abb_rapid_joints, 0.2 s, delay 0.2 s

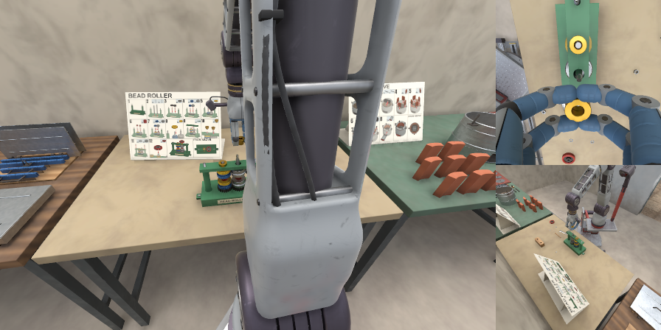R joints 46 6 116 0 57 2, 600 -304 219, 0 0 -100, 68 -74 0, 0, tips 18 -8 130, 18 6 130, -18 6 130, -18 -6 130. Torso joints 344. Head -56 37. Camera 283 118 530, 45 -66 -60, -82 -57 0
MoveAbsJ [45.7,6.5,116.4,0.0,57.2,1.7], vmax, fine, tool0;
g_MoveTo 0.0;
Set_thumb [18.0,-8.1,130.1];
Set_index [18.4,5.9,129.7];
Set_middle [-18.4,6.4,129.8];
Set_ring [-18.4,-6.4,129.9];
Set_torso [344.1];
Set_head [-55.5,37.0];

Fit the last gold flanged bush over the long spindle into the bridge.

MoveAbsJ [44.5,8.3,118.3,0.0,53.5,2.8], vmax, fine, tool0;
Set_thumb [18.0,-3.8,127.8];
Set_index [18.4,-0.8,126.2];
Set_middle [-18.4,-0.7,125.7];
Set_ring [-18.4,1.2,125.9];
Set_head [-55.4,37.0];
